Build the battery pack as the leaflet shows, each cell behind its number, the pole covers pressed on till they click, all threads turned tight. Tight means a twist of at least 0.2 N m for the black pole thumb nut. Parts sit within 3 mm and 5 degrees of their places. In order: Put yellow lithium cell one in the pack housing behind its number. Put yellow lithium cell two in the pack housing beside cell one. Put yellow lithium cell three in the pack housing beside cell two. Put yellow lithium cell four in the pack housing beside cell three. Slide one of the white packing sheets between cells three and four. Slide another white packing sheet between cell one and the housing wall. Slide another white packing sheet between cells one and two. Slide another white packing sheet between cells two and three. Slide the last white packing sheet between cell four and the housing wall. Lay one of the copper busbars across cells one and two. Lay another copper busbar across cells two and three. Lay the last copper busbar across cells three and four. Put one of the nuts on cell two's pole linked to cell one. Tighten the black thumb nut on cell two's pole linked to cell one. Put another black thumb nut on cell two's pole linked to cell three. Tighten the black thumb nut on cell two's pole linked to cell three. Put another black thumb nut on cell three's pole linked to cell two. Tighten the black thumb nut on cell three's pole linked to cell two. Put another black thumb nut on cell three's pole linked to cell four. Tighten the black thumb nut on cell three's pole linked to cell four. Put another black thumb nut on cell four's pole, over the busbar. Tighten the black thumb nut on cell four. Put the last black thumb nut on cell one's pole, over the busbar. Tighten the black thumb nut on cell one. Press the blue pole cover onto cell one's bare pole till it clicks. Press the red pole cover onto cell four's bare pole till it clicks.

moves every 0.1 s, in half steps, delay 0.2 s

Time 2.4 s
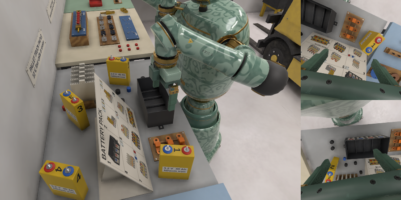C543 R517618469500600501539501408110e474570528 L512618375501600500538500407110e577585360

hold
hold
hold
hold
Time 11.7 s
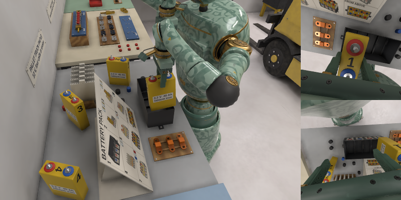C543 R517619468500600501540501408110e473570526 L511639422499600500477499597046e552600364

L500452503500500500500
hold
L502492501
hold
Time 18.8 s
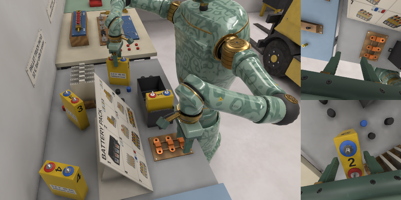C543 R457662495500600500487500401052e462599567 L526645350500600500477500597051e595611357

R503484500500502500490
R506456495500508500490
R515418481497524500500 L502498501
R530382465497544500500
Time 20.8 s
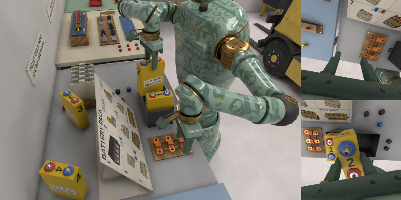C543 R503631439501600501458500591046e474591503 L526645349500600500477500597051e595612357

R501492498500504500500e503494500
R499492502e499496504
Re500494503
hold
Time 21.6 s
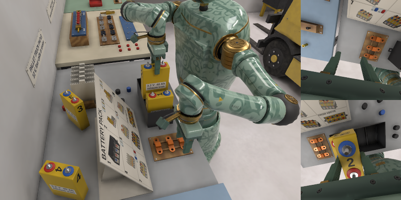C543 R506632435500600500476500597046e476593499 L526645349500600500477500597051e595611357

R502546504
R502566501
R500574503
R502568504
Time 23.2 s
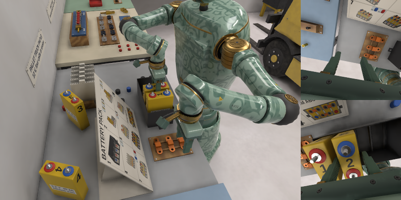C543 R508661437501600500476500597056e473613500 L526645350500600500477500597051e595611357

R502458501 L502444501
R502430501 L502420501
R502408501e502468501 L502420501e484460501
R502406501499500502500e508440499 L500442500e490462500
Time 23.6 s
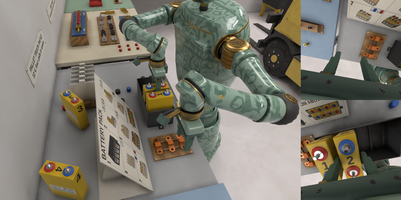C543 R508657437501600500476500597051e473610500 L526640350500600501477499597051e594610357

R502424501 L500472500
R502450501 L502492501
R502480501
hold
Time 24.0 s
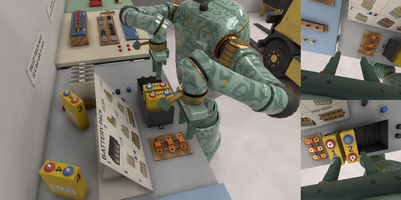C543 R508638437500600500476500597051e474598500 L526627350500600500477500597051e591603357

R502498501
R502498501
hold
R500498500 L502498501
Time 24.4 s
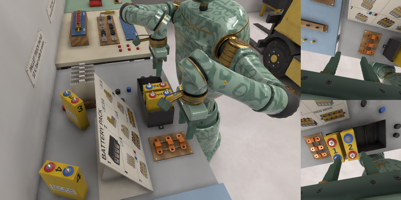C543 R508636437500600500476500597051e475596500 L526627350500600500477500597051e591603357

R502490501e505478504 L502490501e502490501
R503474502e510450510 L503474502499500502500e503476502
R503458502e516432512 L505456504e504460505
R503446502499500502500e520424513 L503446502e501450506
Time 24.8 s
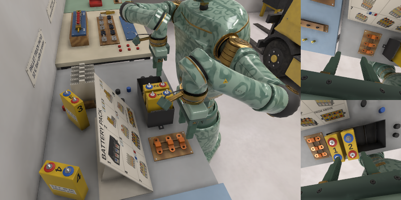C543 R508634437500600500476500597051e475594500 L526626349500600500477500597051e592603357

R500440500e520420513 L502440501e498444506
R500446500e519426512 L502444501e498446506
R500454500e517438511 L500454500e501452506
R499462502e514450508 L500464500e500458503
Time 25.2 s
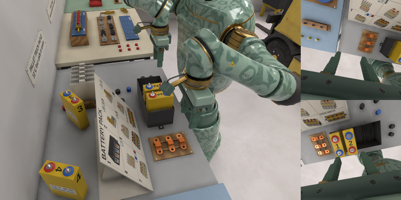C543 R508623437499600500476500597051e479577503 L527614350499600500477500597051e592592358

R499466502e512456507 L500466500e499464502
R498470499e511458506 L499470502e498468503
R500472500e512454504 L499472502e500466503
R500482500e509462505 L500482500500500500500e500472503
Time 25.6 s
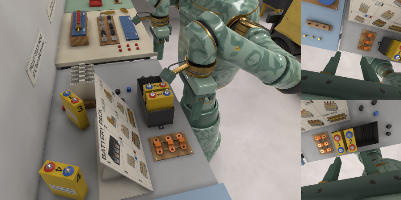C543 R508615437499600500476500597051e483565505 L527606350500600500477500597051e592583359

R499494502501500498500e506480502 L500494500
hold
L498500499
hold
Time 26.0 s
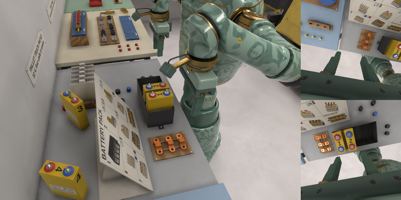C543 R508612437500600500476500597051e485558506 L527603350500600500477500597051e592578360

hold
B500501498
B499503491
B498508481
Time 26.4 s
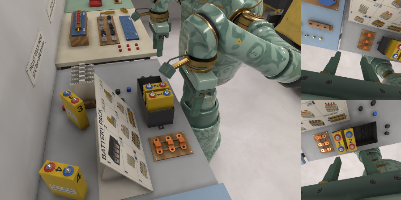C543 R508612437500600500476500597051e485558506 L526603350500600500477500597051e592578360

B497512470
R503498500 B496516460
B496520450
B495524442
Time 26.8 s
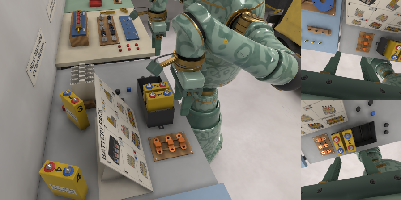C543 R506612439500600500483500599051e487558508 L519603351500600500484500599051e586578357

B494526436
B494528430
B494530426
B494531423
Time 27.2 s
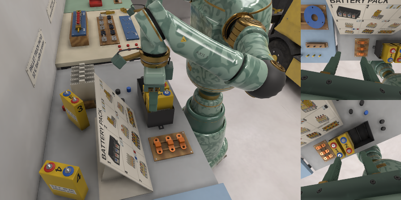C543 R503612445500600500501500600051e496558516 L499603355500600500502500600051e568578350

B494532421
B494532421
B494531423
B494530427
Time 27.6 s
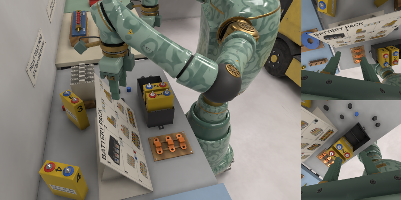C543 R499612453500600500525500597051e509558524 L475603367500600500526500597051e541578345

B494528432
B494525438
B495522445
B496519453
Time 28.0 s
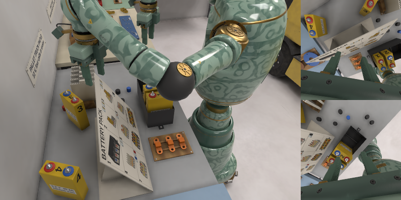C543 R498612460500600500545500589051e524558528 L455603382500600500546500589051e514578347

B497515463
B497511473
B498506483
hold
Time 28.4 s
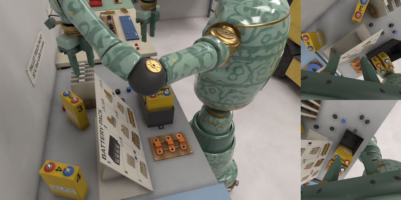C543 R498612465500600500556500583051e533558529 L445603393500600500557500582051e498578351

hold
hold
hold
hold
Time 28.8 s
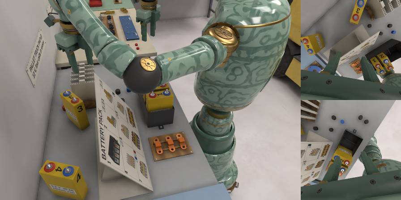C543 R499612466500600500558500581051e536558529 L444603395500600500559500581051e495578352

hold
R503502505 L500502502500494500513
R516512527 L489514508500468500500
R529524553 L477528515500436500500
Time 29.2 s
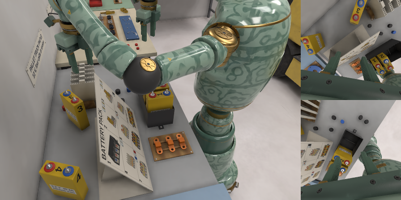C543 R499612466500600500558500581051e535558529 L444603395500600500558500581051e495578352

R541536583 L468540523500412500500
R551546602 L464546526500398500500
R557550609 L464548524500392500500
R559550610 L462548524502392500500
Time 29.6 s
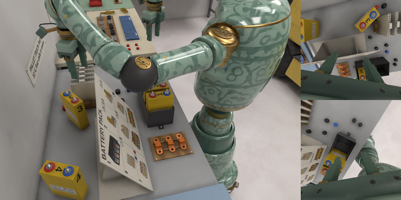C543 R504617477500600500558500581051e539560541 L440609398500600500520500598064e492579355

R559550610 L462550524502392502500
R557550611 L462550524500392502500e481498528
R557550611 L462548524500390500500
R557550611 L460546524500390500500
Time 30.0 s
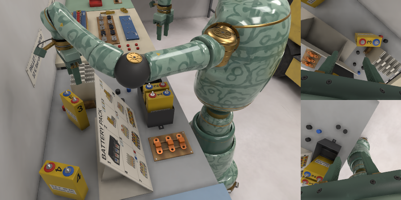C543 R518629504500600499558501581051e552567564 L430622404500600500434500575064e488580361

R557550611 L462550524500392500500
R556548605 L462550526500392502500
R546540587502500500500 L462548526500392502500
R533528563 L462548524500394500500
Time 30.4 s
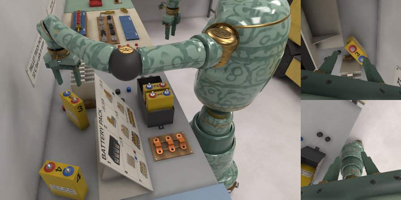C543 R530640528500600499558501581051e573574582 L422633409501600500400501503064e483581369

R517514533 L467542519502408500500
L475532515500428502500
L485518507500460502500
hold
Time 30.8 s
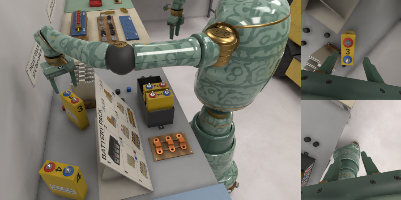C543 R536645539500600500558500582051e588578587 L415643414501600500424501435064e479583380

hold
L502498500500500500500
hold
hold
hold
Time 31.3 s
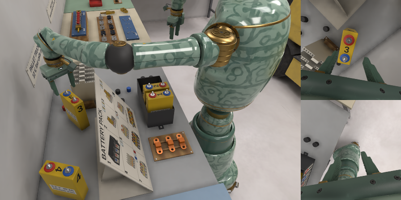C543 R536645539500600500558500582051e588578587 L413644414500600500432500427064e478584383

hold
hold
L502498498
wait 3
L510520508
L516544517500502500500e503508495
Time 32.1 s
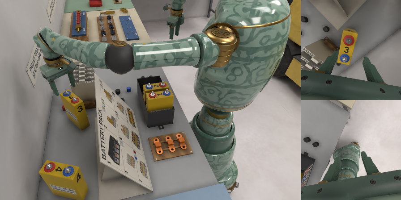C543 R536645539500600500558500582051e588578587 L413644414500600500432500427064e478584382

L513558514e500518500
L506558507e497526507
L500556502
L500546498
